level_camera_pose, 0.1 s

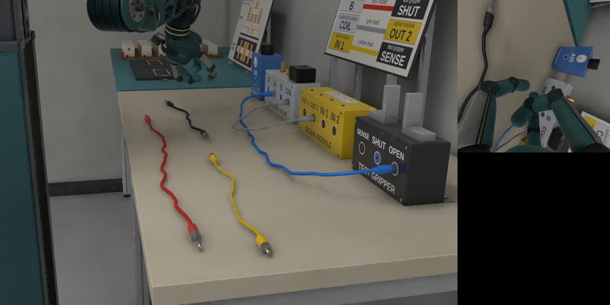R -64 225 1437, 43 69 58, 80 -59 12, 22, tips 0 -17 145, -19 -11 99, -17 10 153. Base. Camera 1145, 0 29 96, 100 -1 0
R484556609543569558580441512022t500500500i500500500m500500500 B500500500

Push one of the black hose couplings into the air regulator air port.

R476558609528571565578444528023
